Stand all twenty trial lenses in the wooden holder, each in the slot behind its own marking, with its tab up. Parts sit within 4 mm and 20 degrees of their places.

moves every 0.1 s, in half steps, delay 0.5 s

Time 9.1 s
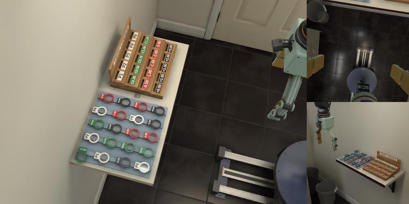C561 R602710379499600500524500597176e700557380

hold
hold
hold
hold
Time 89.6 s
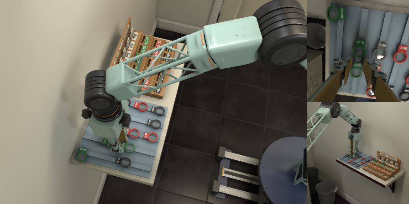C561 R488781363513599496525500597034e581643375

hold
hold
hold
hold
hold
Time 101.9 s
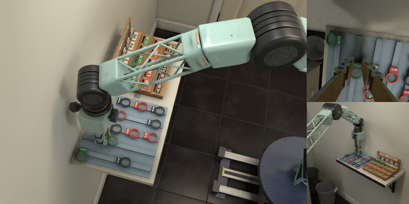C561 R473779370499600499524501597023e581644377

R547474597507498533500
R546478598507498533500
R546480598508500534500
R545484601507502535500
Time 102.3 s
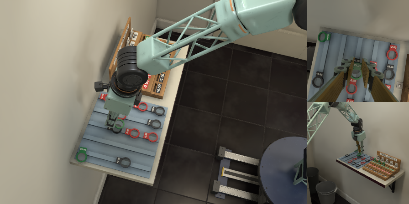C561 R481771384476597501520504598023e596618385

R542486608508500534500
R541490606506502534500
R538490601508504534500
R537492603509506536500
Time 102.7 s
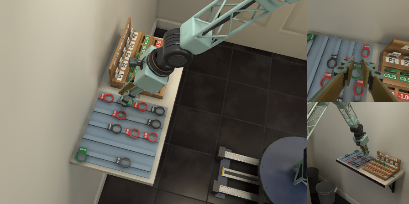C561 R491765406450587504517505598023e609601396

R535496604510506538500
R533500604510506538500
R530502603509508539500
R524506604510510541500
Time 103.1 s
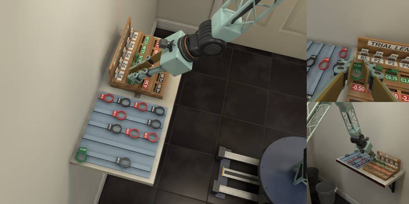C561 R501762428429570508516505599023e614598410

R515510602511510540500
R506518594513508541500
R498522575511506540500
R485526550509504532500
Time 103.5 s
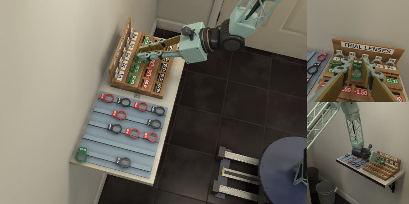C561 R510760450414549515519503598023e612605427

R482522524509502523500
R486514508
R493506500500500504500
hold
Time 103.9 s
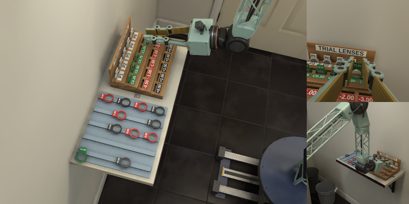C561 R514761472405523523524501597023e605624447

hold
R499500498
hold
hold
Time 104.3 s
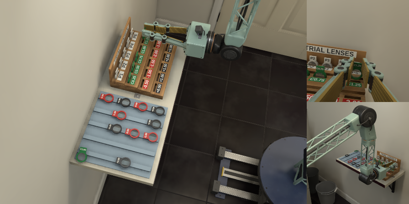C561 R512765480403506525525499597023e599642456

R499500498
hold
hold
hold
R500506500
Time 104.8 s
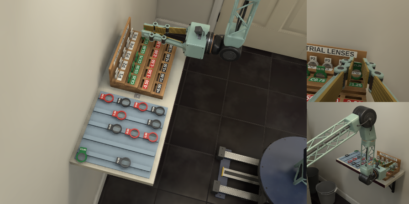C561 R511765480403506525525500597023e598642455

R500514500
R500518500499500498500
R500520500498500497500
R500520500499500494500
R500520500498500492500
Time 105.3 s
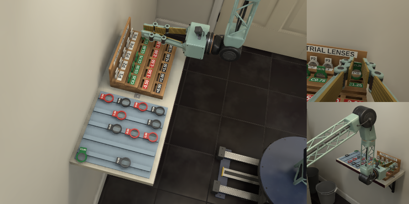C561 R511765479403506525525500597023e598642455

R502514499
R502508499
R503504501
hold
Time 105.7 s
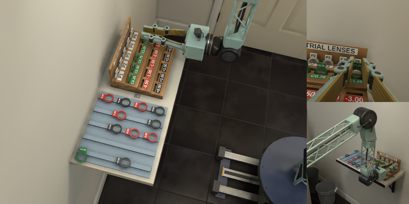C561 R511769479403507525525500597023e597645456

hold
R502502499501500497511
hold
hold
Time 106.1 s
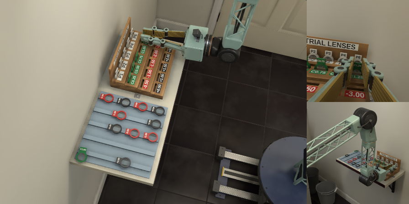C561 R511772479404510525525500597023e597645456

R503500501500500500500
hold
hold
R509492495498500497500
R524480490494500490500
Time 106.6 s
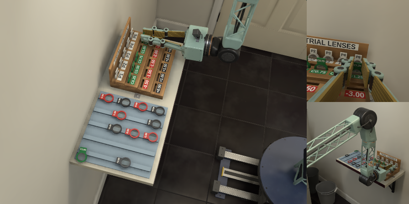C561 R511772479404510525525500597027e597645456

R533464474493498483500
R529454451490496478500
R512456428489492474529
R489464414489490474500
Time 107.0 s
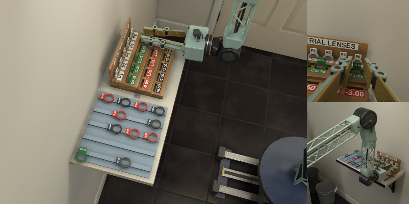C561 R511772479404510525525500597034e597645456

R472476408489488474500
R462484404491486473500
R460486408494486474500
R456490408494488474500
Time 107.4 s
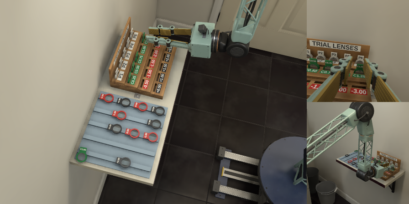C561 R517765474405521523524503597034e604629451

R454494409496488473500
R454498409497490471500
R453500407497490471500
R450500406498490473500
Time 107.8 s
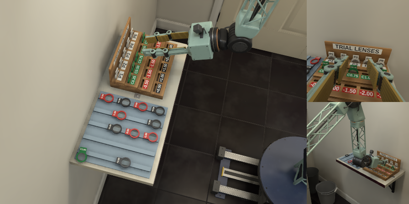C561 R513760454409539513517506598062e610610434

R449502409500492472500
R451506408503494473500
R451508408504496472500
R449508409505496474500
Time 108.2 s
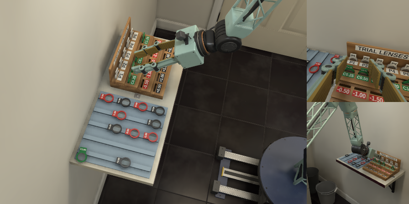C561 R503759434418556505510506599063e613601418

R448510407505498474500
R448512407506500475500
R448514407509500476500
R446516411512502477500
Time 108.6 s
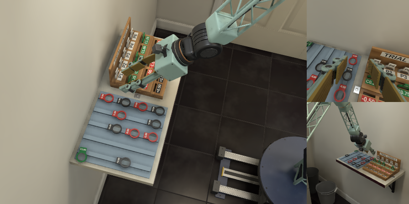C561 R492759414430572501506504600063e612599403

R446516411513504479500
R447520408512506481500
R448522410513508483500
R448526415514510485500
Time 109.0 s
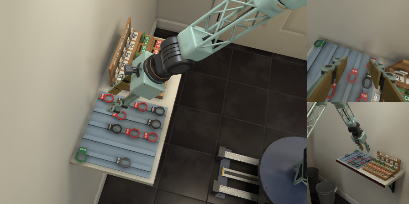C561 R480761393447584504505498600063e606604388

R451528424514512487500
R458528436515514489500
R463528448514514492500
R471530462511512496500
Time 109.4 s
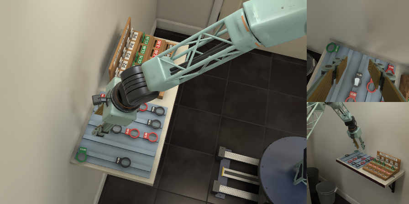C561 R469765373463592513506488599063e595619372

R480528477508510498500
R489518490504506500500
hold
hold
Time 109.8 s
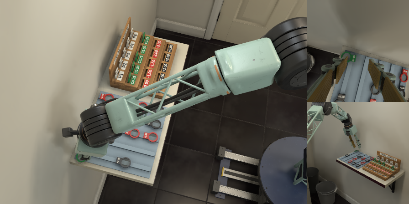C561 R459770356478594525513477597063e584643356

R499500503
hold
hold
hold
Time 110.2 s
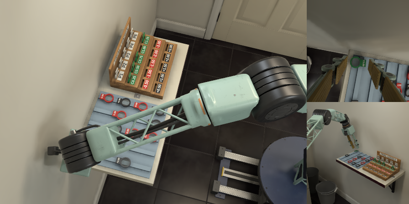C561 R454775349485593532519471594063e578663349

R499500503
hold
hold
hold
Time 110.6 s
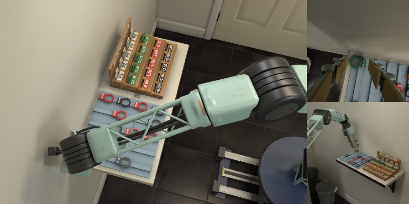C561 R454775350484593532519471594063e578662349

R499512505500496500500
R496524509499494498500
R494530510498492497500
R495524507499494498500
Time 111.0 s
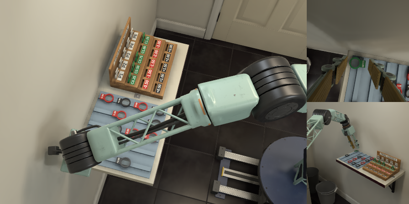C561 R454775350483593532519471594063e578662349

R498516504500496500500
R498510501
R500504500500498500500
R500500500
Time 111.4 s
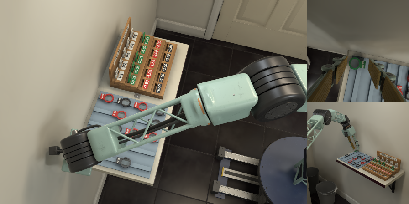C561 R454778351483593532517471594063e577663350

hold
R500500500500500500479
R500500500
hold
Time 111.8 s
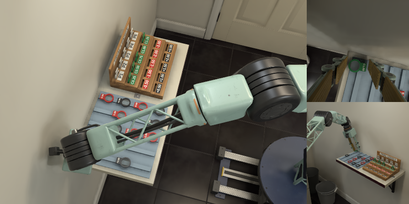C561 R453782352483594531513471595063e576666351

hold
hold
hold
hold
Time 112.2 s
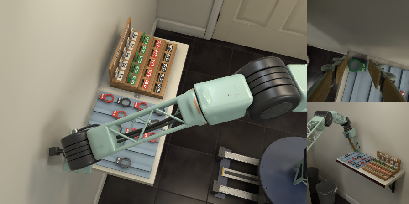C561 R453782352483594531513471595063e576665351

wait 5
R500492500498492497500
R503484501494480494500
R505474501492472491500
R511470503489468490500
R517468506488464488500
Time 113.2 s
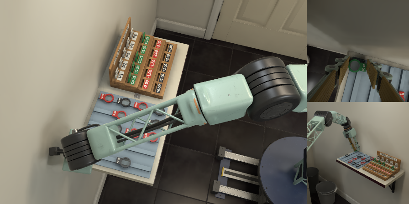C561 R453782352483594531513471595052e576665351

R524470509488464488500
R528476509490464487500
R530480512490464487500
R532486516488464488500
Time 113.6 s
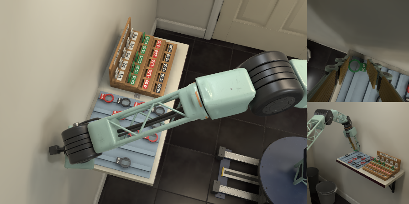C561 R453779352483595526499473596052e577661354

R532490516488464488500
R535496517489464490500
R534500519488464491500
R533504520487464494500
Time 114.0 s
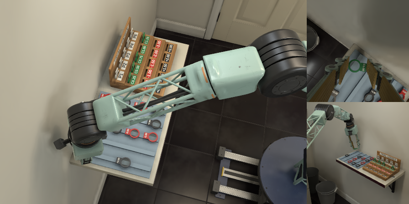C561 R458773354485598515471481594052e580649360

R530508520487464494500
R530510520488464495500
R530516520487464498500
R524524518487464501500
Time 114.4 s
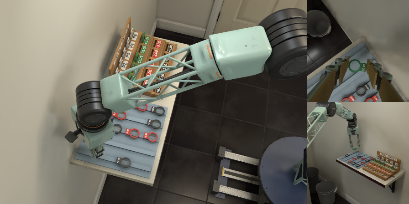C561 R465770357489599505444490583052e583641367

R520528514487462501500
R513530511488464503500
R507528508489466504500
R503522505490472506500
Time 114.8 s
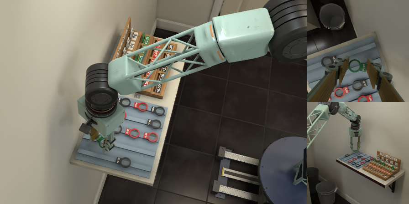C561 R472772361492600494424498564052e585636375

R501516502492480507500
R501506502496490505500
hold
hold
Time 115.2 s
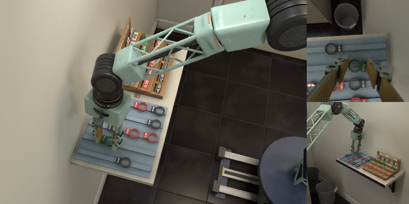C561 R477778364494598483409502541052e584636382

R499504498502500499510
R499504498500500500506
hold
hold
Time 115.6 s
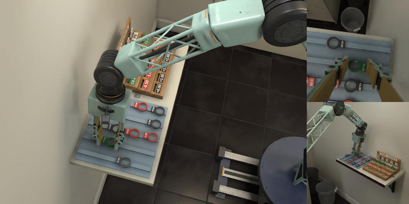C561 R477781365493597476403500526052e584637386

hold
hold
hold
hold
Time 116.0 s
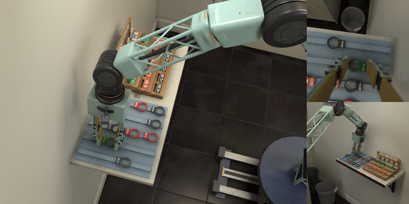C561 R477781365494597476403500525051e583638386

R499484498
R499468498
R500470500501508497500
R500488500501518495476
R497496499501528490500
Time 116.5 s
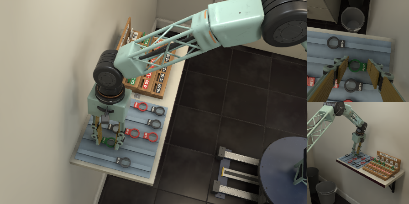C561 R477781365494597476403500525057e583638386

R497492499503534489500
R498494501503536489500
R498494501503536489500
R495494503504536491500
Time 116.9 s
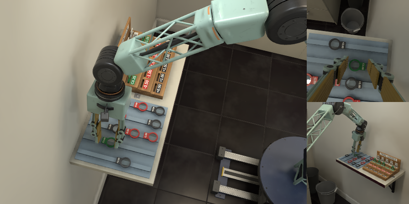C561 R477776365494597476404500528058e585635385

R494496501504536491500
R493498504504534491500
R491498505505534493500
R493500504505536493500
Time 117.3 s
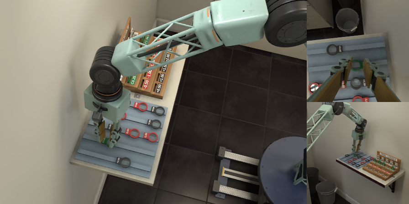C561 R477775365496598479414507550034e584636384

R495500503505536493500
R493502504505536493500
R492502502508536493500
R494504501508536493500
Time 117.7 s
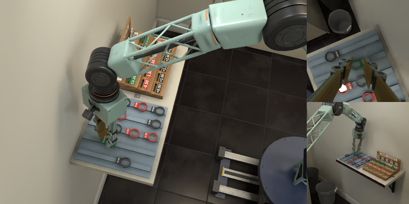C561 R475774366498598483431511572034e583638383

R494506501506536494500
R493506504506536494500
R493504504507534496500
R495506503507534496500
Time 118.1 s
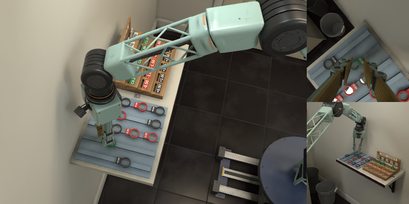C561 R474773367499599487455512588034e582641381

R497508502507536496500
R496508500507536496500
R497506499507534496500
R498504501507528496500
